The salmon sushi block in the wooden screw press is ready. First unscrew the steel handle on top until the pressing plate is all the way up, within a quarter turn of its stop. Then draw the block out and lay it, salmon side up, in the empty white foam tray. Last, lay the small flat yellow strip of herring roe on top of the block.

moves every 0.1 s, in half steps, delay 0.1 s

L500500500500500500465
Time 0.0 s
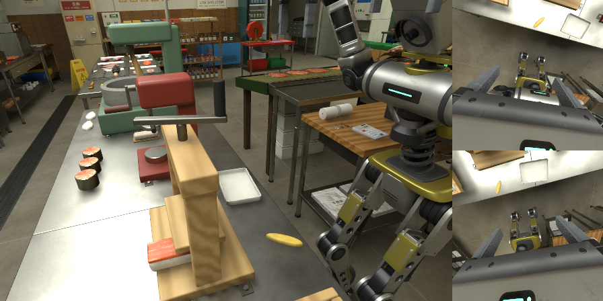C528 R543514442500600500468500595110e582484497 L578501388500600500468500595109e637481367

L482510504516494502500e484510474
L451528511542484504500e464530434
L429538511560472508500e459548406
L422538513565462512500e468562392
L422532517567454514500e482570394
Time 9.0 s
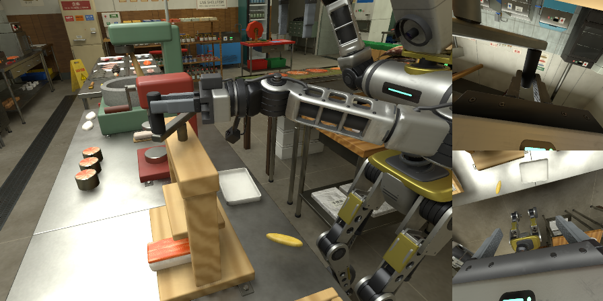C528 R543514442500600500468500595110e582484497 L472533364401500488512500401024e590544342

L555498509e532500461
L531498511e516500481
hold
L503498506
hold
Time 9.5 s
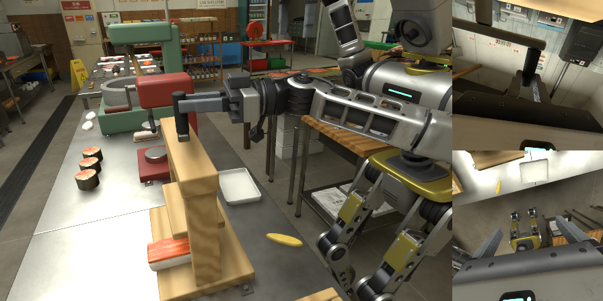C528 R543514442500600500468500595110e582484497 L477533365401501487513500401024e594544337

L503498506500502502540
L511498507500502502540
L524502504502500500529
L540506506506500499500
L557514510514498499500
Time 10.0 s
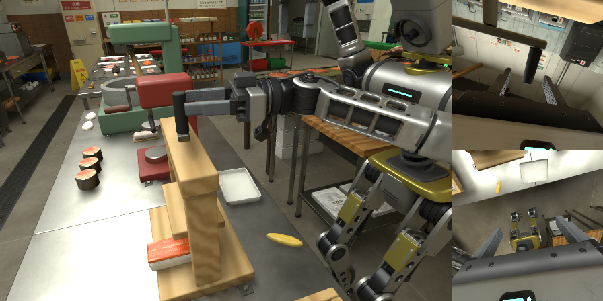C528 R543514442500600500468500595110e582484497 L484533367401501488512503401070e596544334

L573528519530498499500
L580540526544496500500
L574550525554494499500
L564556522562492500500
L546558519568490503500
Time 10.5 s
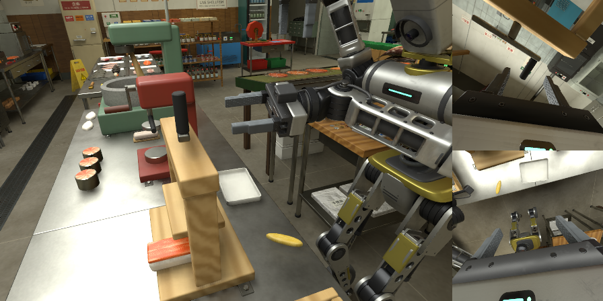C528 R543514442500600500468500595110e582484497 L502544372401506485516542411070e603555328

L531562515570488503500
L515566511574486503500
L505568509576486503500e496558518
L501568508576486501500e498560522
L499566508576484501500e500566526
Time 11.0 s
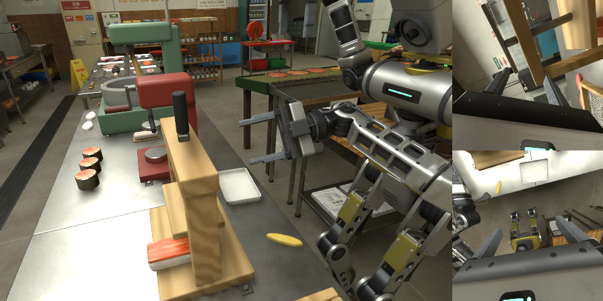C528 R543514442500600500468500595110e582484497 L506561375403516481523589461070e603572331

L499568508576482503500e503568528
L499568506576482505500
L501568506576480505500
L501568508574476505500
L501568508574474507500
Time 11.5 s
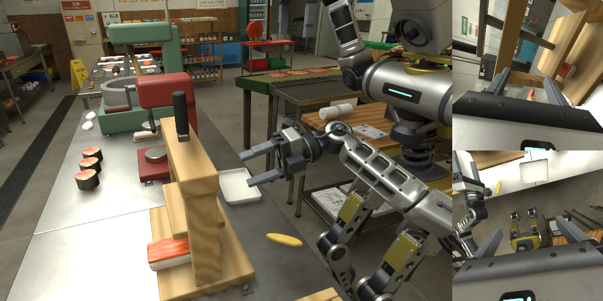C528 R543514442500600500468500595110e582484497 L506582377407528478518590540070e605591341

L499568508574472507500
L501568506572472507500
L501568508572472507500
L495570506570472507500e517546550
L488570503566472506500
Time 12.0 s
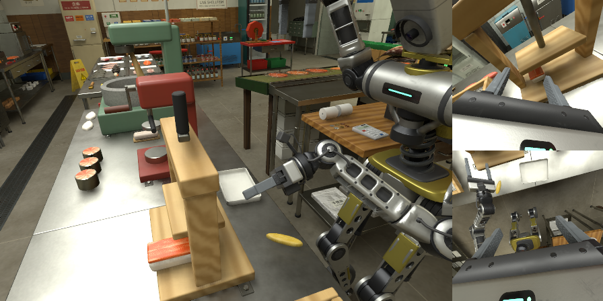C528 R543514442500600500468500595110e582484497 L505600379411538476495545589070e610607355

L478568498558474506500
L471568493552476505500
L463564488544480504500
L463558488536484503500
L471542491524488502500
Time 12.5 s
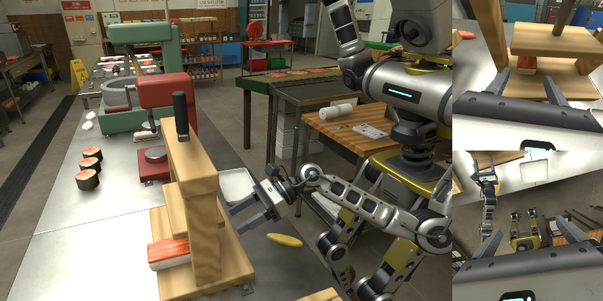C528 R543514442500600500468500595110e582484497 L497618377414545476476504597070e610612367

L482524494514492501500
L490508497
hold
L500500500500500500500
hold
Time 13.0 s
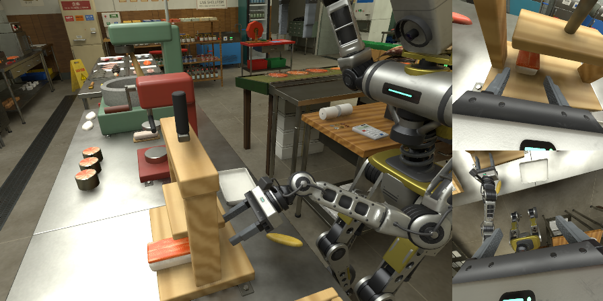C528 R543514442500600500468500595110e582484497 L495620376414546476473500596070e609612369

L498502498
L486506495
L475512490500502500500
L463520486
L457524486
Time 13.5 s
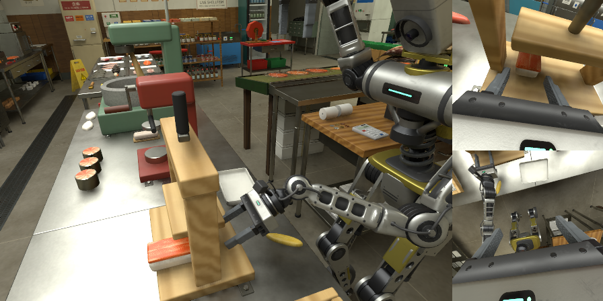C528 R543514442500600500468500595110e582484497 L489623374414546477474500596070e606610369

L457526490
L463524490500500500497
L473516491
L482508494
L492504499500500500497
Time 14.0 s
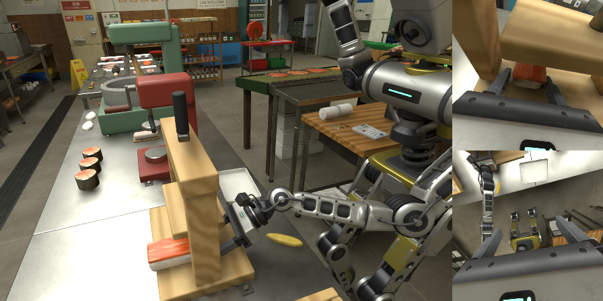C528 R543514442500600500468500595110e582484497 L481628372414546477474500596064e599605372

hold
L500500500500500500497
hold
L500500500500500500497
hold
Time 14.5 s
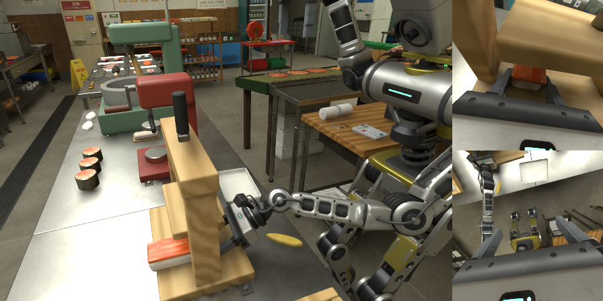C528 R543514442500600500468500595110e582484497 L481628372414546477474500596060e599605372

hold
L500500500500500500497
hold
hold
L500500500500500500497
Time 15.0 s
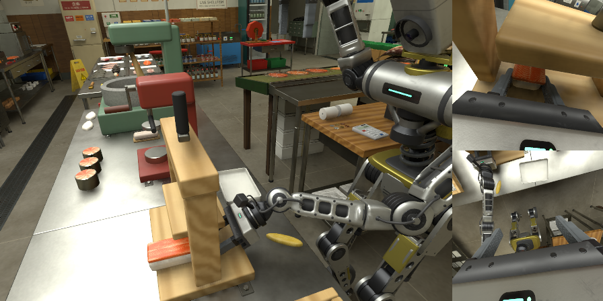C528 R543514442500600500468500595110e582484497 L481628372414546477474500596057e599605372

hold
hold
hold
L500500500500502500497
hold
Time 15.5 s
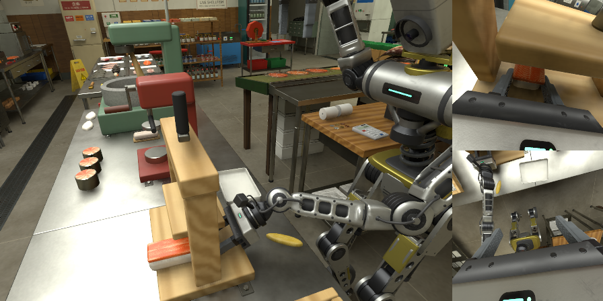C528 R543514442500600500468500595110e582484497 L481628372414546477474500597055e599605372

hold
hold
L506500503
L514500503500500500497
L527500507
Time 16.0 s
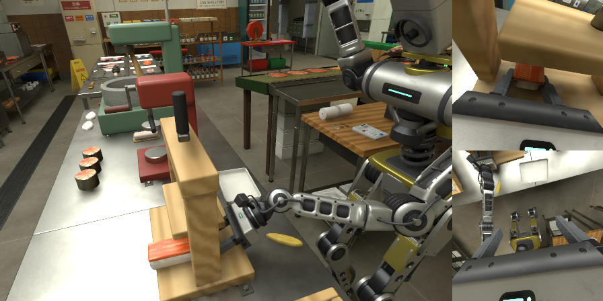C528 R543514442500600500468500595110e582484497 L482628372414546477474500597053e600606372

L539500510e533524487
L545500512e538526486
L547500513e539526490
L547500513e541524494
L547500513e539522496
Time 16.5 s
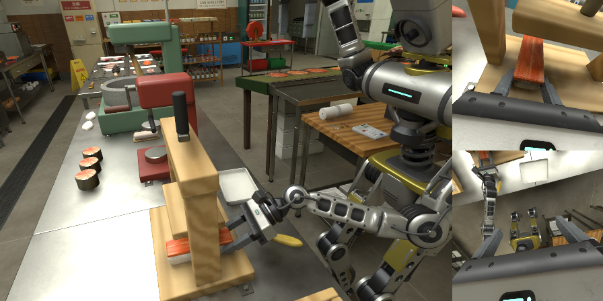C528 R543514442500600500468500595110e582484497 L494628375414546477474500597052e610613369

L541500512e534518497
L533500509e526514497
L524500506
L514500503500500500497
L506500503
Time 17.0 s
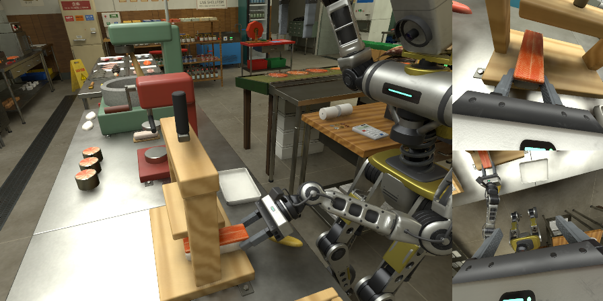C528 R543514442500600500468500595110e582484497 L502628377414545477474500597052e617616368

hold
hold
hold
hold
L500500500500500500521
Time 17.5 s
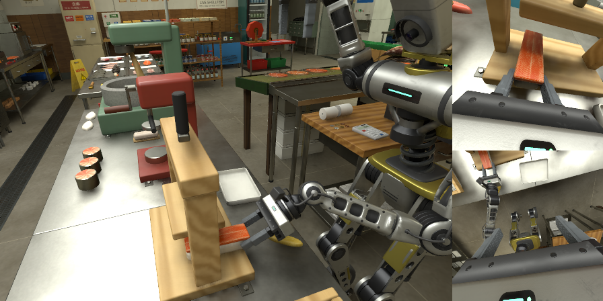C528 R543514442500600500468500595110e582484497 L502628377414545477474500597051e617617368

hold
hold
hold
L496502498500500498500
L486502497503498494500
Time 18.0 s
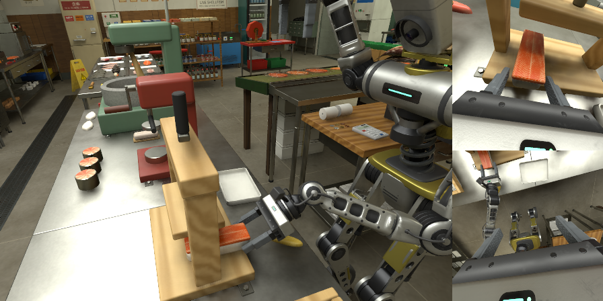C528 R543514442500600500468500595110e582484497 L502628377414546477474500597072e617616368

L473502493503498490500
L459502488504500484500
L451504485506500480500
L447504487506500478500
L455504488506500480497
